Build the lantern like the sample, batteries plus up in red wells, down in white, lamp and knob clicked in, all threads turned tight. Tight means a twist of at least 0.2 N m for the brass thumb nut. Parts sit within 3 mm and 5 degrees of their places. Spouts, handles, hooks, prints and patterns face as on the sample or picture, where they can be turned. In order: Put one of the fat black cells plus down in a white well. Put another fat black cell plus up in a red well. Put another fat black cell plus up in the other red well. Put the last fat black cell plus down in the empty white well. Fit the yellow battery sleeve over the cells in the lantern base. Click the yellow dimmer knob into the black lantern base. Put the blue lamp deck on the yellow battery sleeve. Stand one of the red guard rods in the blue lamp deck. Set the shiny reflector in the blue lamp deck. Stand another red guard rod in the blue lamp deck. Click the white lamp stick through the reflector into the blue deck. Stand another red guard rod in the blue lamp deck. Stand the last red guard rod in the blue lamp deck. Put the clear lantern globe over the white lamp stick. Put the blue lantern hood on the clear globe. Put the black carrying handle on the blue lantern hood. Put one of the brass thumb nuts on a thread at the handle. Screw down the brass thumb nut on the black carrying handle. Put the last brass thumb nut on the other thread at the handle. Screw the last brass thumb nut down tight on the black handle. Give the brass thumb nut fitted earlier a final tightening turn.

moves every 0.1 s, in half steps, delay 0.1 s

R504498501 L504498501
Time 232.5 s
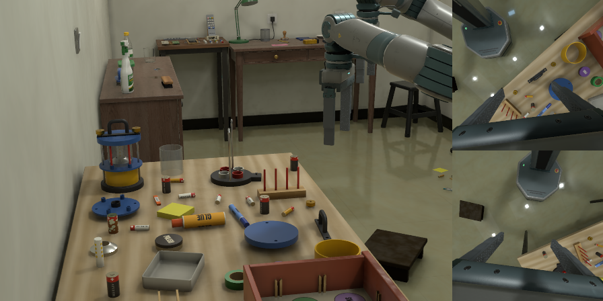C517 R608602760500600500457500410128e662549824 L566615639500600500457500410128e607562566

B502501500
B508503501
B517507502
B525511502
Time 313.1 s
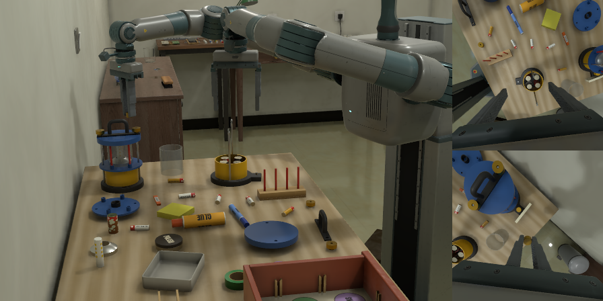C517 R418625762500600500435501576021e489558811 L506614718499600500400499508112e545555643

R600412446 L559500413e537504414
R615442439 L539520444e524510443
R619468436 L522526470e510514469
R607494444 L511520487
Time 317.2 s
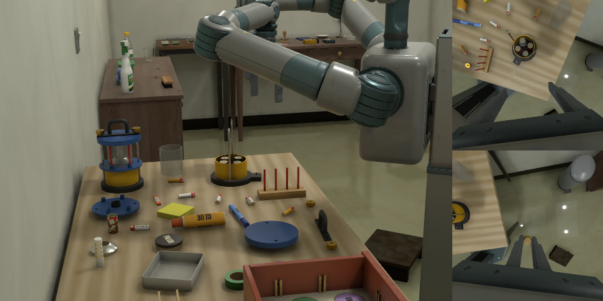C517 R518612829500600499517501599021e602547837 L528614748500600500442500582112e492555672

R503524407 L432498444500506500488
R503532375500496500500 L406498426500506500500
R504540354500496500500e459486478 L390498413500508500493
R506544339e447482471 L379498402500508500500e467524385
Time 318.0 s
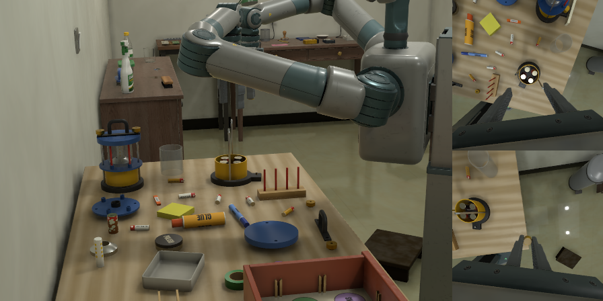C517 R518624790501600501514499599021e591543831 L498614726501600501449500586086e483561643

R507548329497496501500e402486431 L370498397499508502493
R506548329498496499500e395486417 L370498397499510502500
R506548329498496499500e390488407 L370500397499510502493e504508418
R507550331498496499500e389496398 L371500395499510502500e507502426
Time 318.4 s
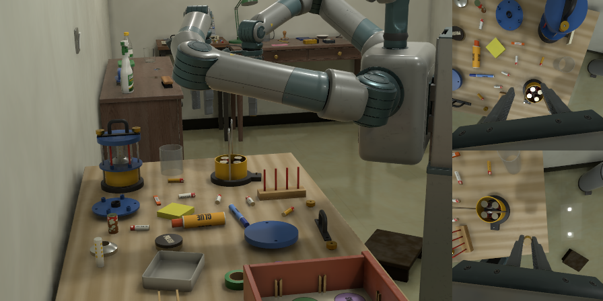C517 R518631763500600500512500599021e576540821 L476614710501600500453500589072e481566627

R506556338497496501500e393504395 L370498397499508502493e507502436
R507568359497496501500 L371498399501510503500e505512448
R506582384 L371498399499510502494e504514461
R504588422 L371498399499510502500e501514475
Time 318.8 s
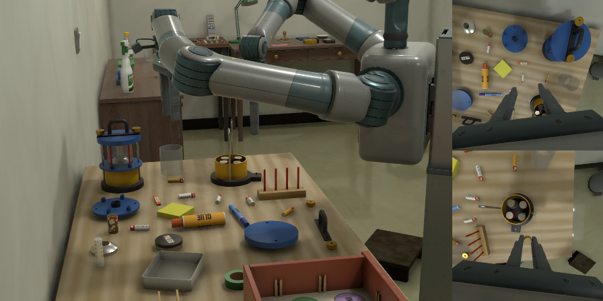C517 R518640737500600500510500600021e559539804 L455614694501600500458500591058e482566616

R504586455 L371500401499510502493e501510485
R503566480 L376510403499508502500e501512492
R505544493 L384526411499508502500e497518503
R503522499 L404558425499506504500e492532503
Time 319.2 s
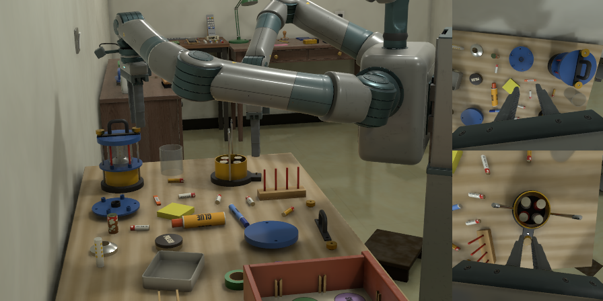C517 R519654727501600500509500600021e549545795 L434614678501600501464500593045e483568611

L425590444499506504500e490548503
L453624465e491564495
L476644484499502502497e492576493
L493650495e496578488
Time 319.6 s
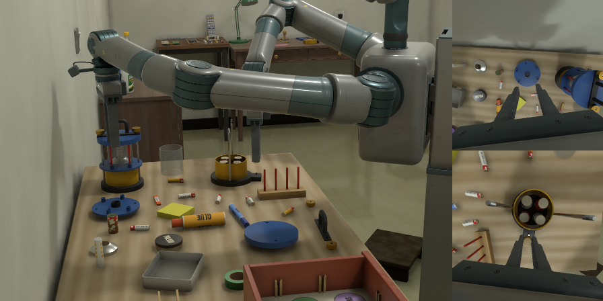C517 R519657727500600499509501600021e547547795 L420627667501600501467500594045e482574610

L502646501e497574492
L504626501
L504602501
L504570501
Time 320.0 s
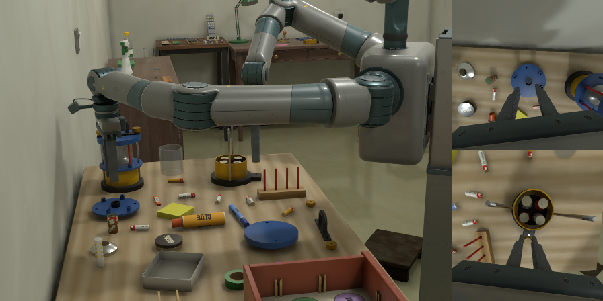C517 R519657727500600499509501600021e547547795 L418651666501600500467500594042e481586608

L504544501
hold
hold
L502500501
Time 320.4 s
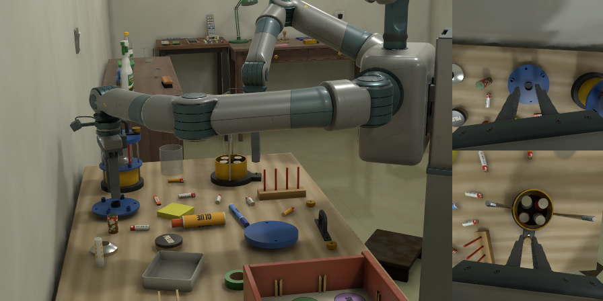C517 R519657727500600499509501600021e548547795 L418661666500600500467500594042e481591608

hold
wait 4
R504500501 L505496504
R505500504
L504496506
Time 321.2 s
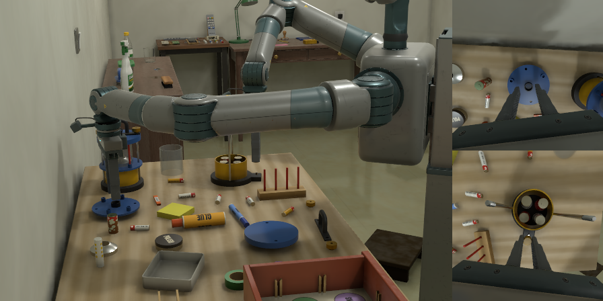C517 R519657727500600499509501600021e548547795 L418661666500600500467500594042e481591608

R503500503 L505496504
hold
hold
hold
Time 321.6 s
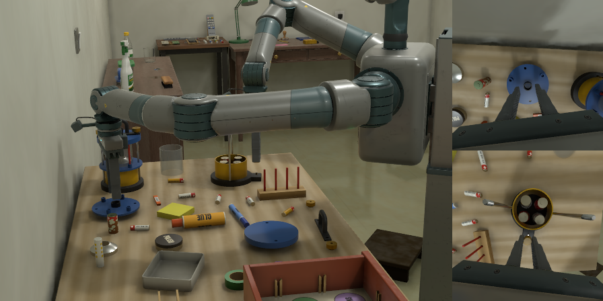C517 R519658727500600499509501600021e548547795 L419661667500600500467500594042e481591608

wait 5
R503502503
R503506503
R503520503
R503532503
R504538501500498500500
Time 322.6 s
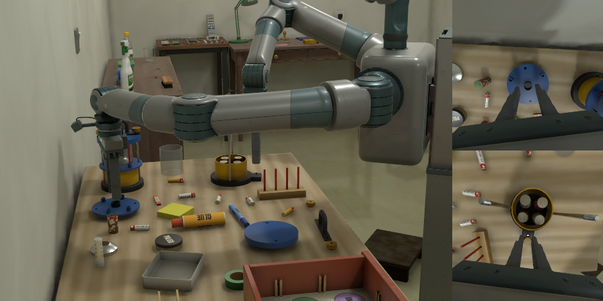C517 R519659728500600499509501600021e547548795 L419661667500600500467500594042e481591608

R504536501
R502524501
hold
R502504501
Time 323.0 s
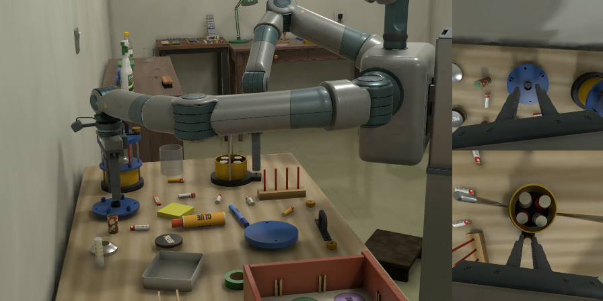C517 R519665728501600499508500600021e545552795 L419661667500600500467500594042e481591608

hold
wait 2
R504500501
R504504501
R504508501
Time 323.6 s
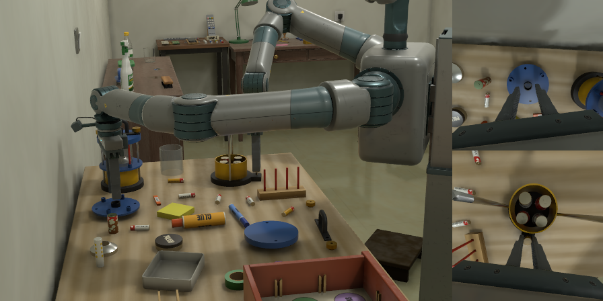C517 R519665728500600499508500600021e545552795 L419661667500600500467500594042e481591608

R502510501
R502510501
R502510501
R502510501
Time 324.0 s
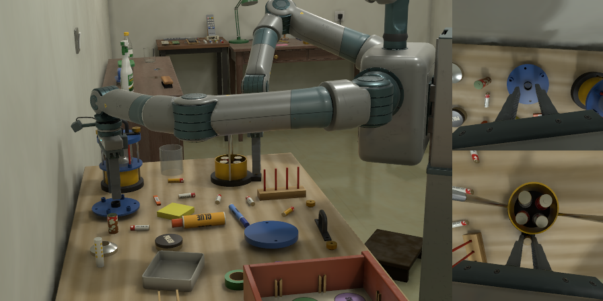C517 R519667728501600499508501600021e544554795 L419661667500600500467500594042e481591608

R502510501
R502508501
R502498501
hold
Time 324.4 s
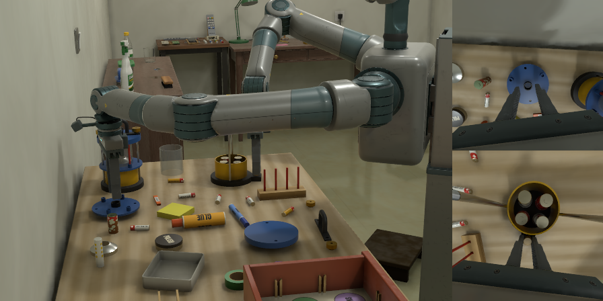C517 R519668728500600500508500600021e544554795 L419661667500600500467500594042e481591608

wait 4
R504500501
R504504501
R504508501
R504512501
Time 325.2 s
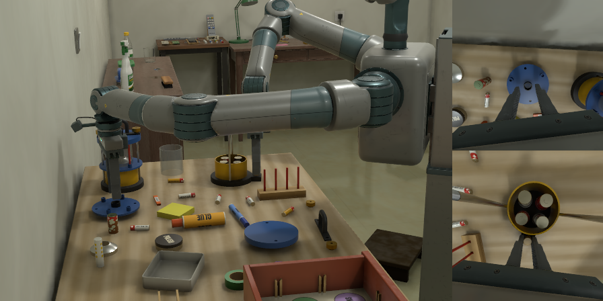C517 R519668728500600499508501600021e544554795 L419661667500600500467500594042e481591608

R504516501
R504522501
R504526501
R504530501
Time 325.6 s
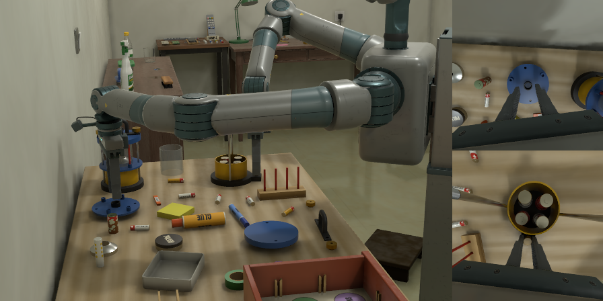C517 R519669728500600500508500600021e544555795 L419661667500600500467500594042e481591608

R504532501
R504532501
R504532501
R502500501500500500500
